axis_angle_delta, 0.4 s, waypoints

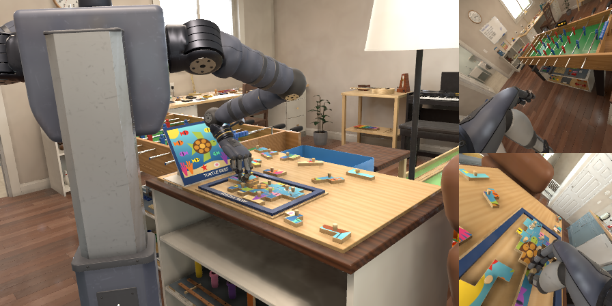R 341 -362 55, -1 -4 -100, -86 -51 3, 5, tips 15 35 124, 24 55 126, 6 55 126, -10 40 63, -21 39 57. L 540 219 387, 0 0 -100, -100 0 0, 96, tips 15 12 123, 21 -106 124, 4 -106 125, -13 -107 122, -28 -104 102. Base. Camera -908 -139 473, 96 -14 -25, -16 -99 -5

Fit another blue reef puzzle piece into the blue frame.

right position: -0.3 0.0 -0.9; rotation: -0.01 -0.03 -1.00 0.7; gripper: 0.0; thumb: 0.0 0.3 -0.1; index: 0.0 -0.1 0.0; middle: 0.1 -0.2 -0.1; ring: 0.0 0.0 0.1; little: 0.0 0.0 0.0
left position: 0.0 0.0 0.0
